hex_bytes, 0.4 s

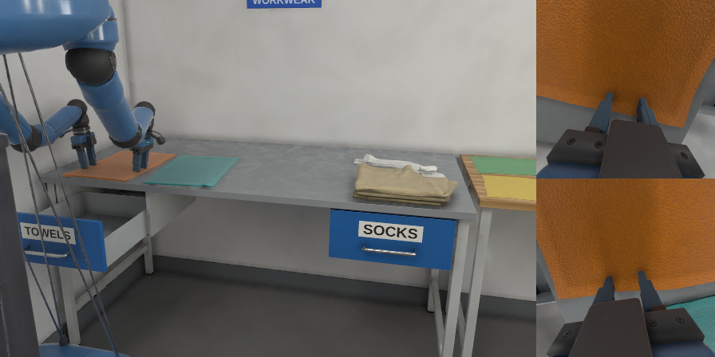R -501 520 1836, -17 99 4, 26 0 97, 43. L -719 522 1886, 11 99 -3, -26 0 -97, 44. Base. Camera 1319, 0 30 96, 100 0 0

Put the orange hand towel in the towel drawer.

80080384C8008008009737FC7F482B7F27FC7FE994800800800
